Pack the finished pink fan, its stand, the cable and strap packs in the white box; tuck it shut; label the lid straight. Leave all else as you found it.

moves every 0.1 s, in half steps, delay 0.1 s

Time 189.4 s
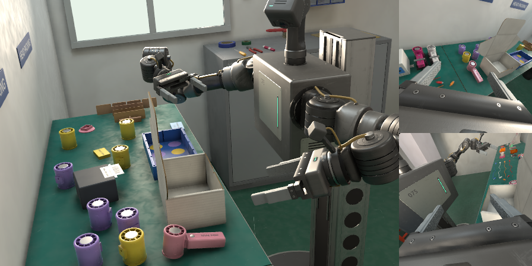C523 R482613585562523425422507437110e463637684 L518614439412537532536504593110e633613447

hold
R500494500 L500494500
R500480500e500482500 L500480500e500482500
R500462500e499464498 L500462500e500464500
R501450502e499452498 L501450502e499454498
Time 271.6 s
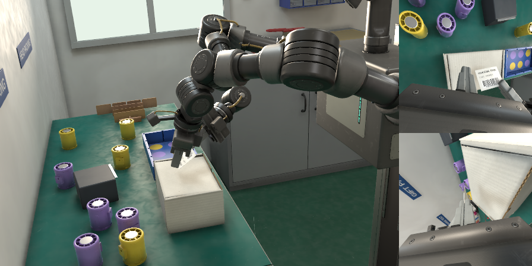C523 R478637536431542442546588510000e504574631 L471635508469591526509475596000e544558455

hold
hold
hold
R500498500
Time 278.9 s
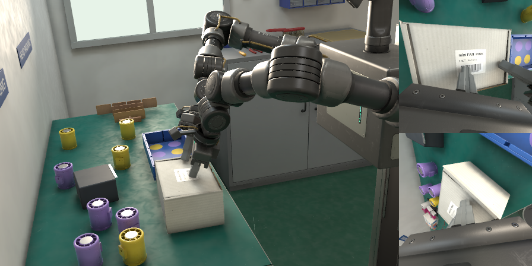C523 R475653550464579449545562565000e507573642 L481653526468591525509476597000e538566462

L485512567e483508557
L486512563
L489510544
hold
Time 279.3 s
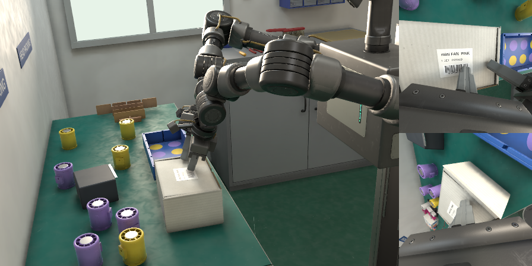C523 R474653550464579450545562565000e507573642 L479653536469592525509477597000e535566473

hold
hold
hold
R499490496 L493488507
R502466500500498500540 L497466505502502502540
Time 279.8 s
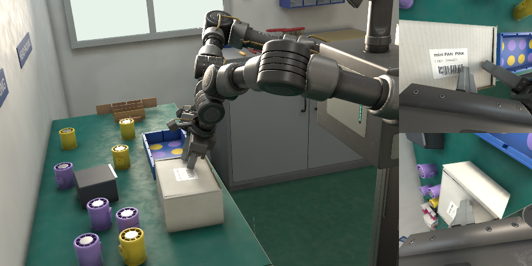C523 R475653550464579450545562565000e507573641 L479653539469592525509476597000e535567474

R515438518507492503540 L515440490497504505540
R535422543513484506540e540430532 L542422473491508508540
R551424563520478511540e548430545 L569420460485512510540
R557436576524474512540e553438552 L579432453480516513540
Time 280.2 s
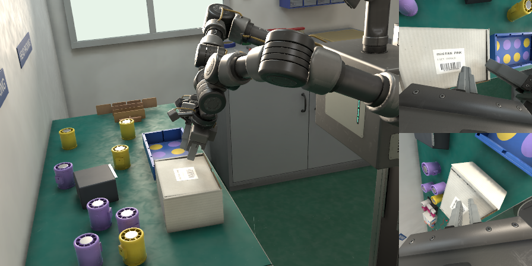C523 R478641555466581452539559571029e514561647 L483641536467591523514480597000e541555470

R556448580526472512540e555446552 L581442448478516512540
R551452579526472512500 L575448451480516511540
R545460566522476509500 L564456457483512509540
R534470547517484507500 L548468470487510506540
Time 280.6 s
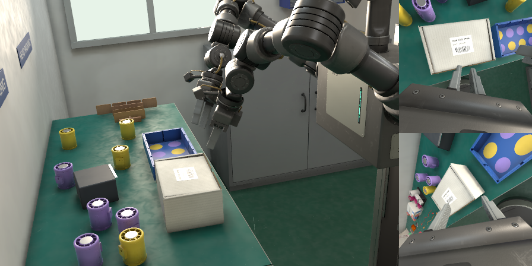C523 R489630571466585460519548586077e524552657 L499630527461591515525495597033e552542464

R518484525511492504500 L525482482492506503536
hold
L500502498
hold
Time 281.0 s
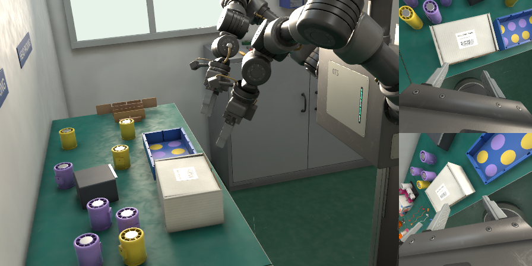C523 R492627575466587463513543589077e527550659 L503626524459591512529500596077e555540463

hold
R502500502
hold
hold
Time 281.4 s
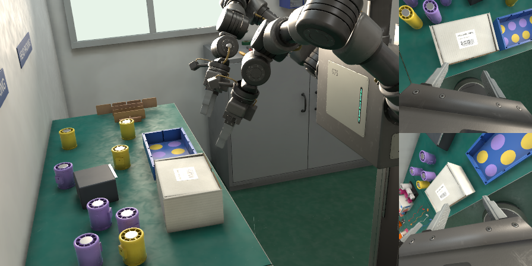C523 R492627575466587463513543589077e527550659 L504626524459591512529500596077e555540463

hold
hold
hold
hold
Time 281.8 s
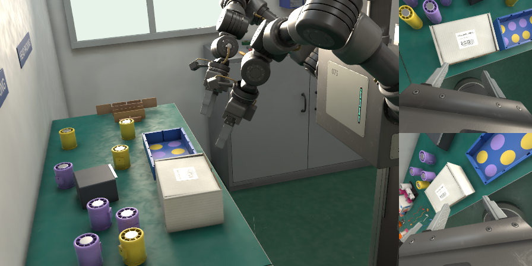C523 R492628575466587463513543589077e527550659 L504626524460591512529500596077e555540463

hold
hold
hold
hold
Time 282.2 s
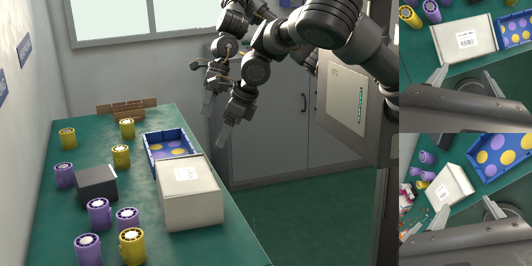C523 R492628575466587463513543589077e527550659 L504626524460591512529500596077e555540463

hold
hold
hold
hold
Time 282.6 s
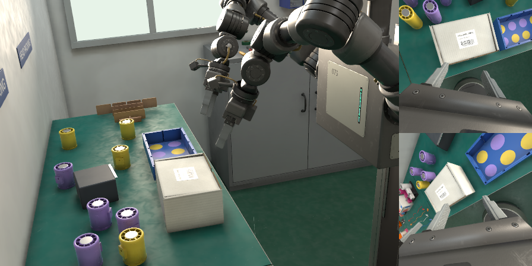C523 R492628575466587463513543589077e527550659 L504626524460591512529500596077e555540463

done
